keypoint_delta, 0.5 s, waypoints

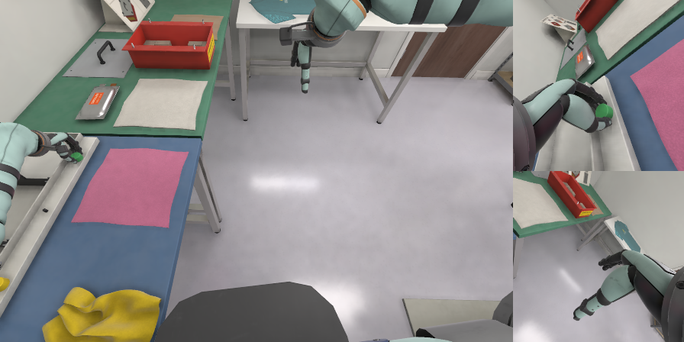R 98 282 455, 0 100 0, -10 0 99, 81, tips 13 -10 103, 18 89 104, 3 89 105. L -547 541 429, 0 100 0, 24 0 -97, 19, tips 12 -22 104, 20 -53 106, 5 -54 105. Base. Camera 576, 1 82 57, 100 -1 0

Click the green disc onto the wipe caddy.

R499500501500500499500500499 L500498500499500504501500496t501501500i500499500m500499500 B500500500
